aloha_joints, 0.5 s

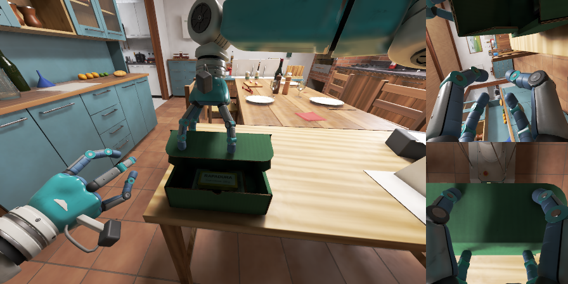R joints 79 4 -61 54 85 -100 18, 433 42 946, -31 0 -95, 67 71 -22, 120, tips 0 -66 123, 65 0 123, 0 67 123, -67 0 123. L joints -8 46 -50 129 -64 -46 125, 369 212 914, 97 -20 -10, -20 -56 -80, 36, tips 0 25 124, 25 0 123, 0 -25 123, -25 0 123. Torso joints 493. Base. Head 5 32. Camera 165 9 1109, 85 8 -53, 9 -100 0
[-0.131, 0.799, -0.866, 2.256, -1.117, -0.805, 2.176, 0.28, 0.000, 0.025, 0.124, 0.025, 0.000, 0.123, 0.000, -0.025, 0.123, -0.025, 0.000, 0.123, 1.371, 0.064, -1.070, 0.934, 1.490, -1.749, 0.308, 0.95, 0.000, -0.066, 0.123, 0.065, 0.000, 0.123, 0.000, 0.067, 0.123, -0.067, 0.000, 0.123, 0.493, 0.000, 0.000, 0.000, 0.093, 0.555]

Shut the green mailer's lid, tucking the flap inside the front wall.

[-0.130, 0.798, -0.867, 2.256, -1.116, -0.807, 2.174, 0.29, 0.000, 0.025, 0.124, 0.024, 0.000, 0.123, 0.000, -0.026, 0.122, -0.025, 0.000, 0.124, 1.316, 0.170, -1.170, 1.282, 1.328, -1.613, 0.528, 0.69, 0.000, -0.053, 0.123, 0.049, 0.000, 0.123, 0.000, 0.046, 0.123, -0.046, 0.000, 0.123, 0.493, 0.000, 0.000, 0.000, 0.095, 0.555]
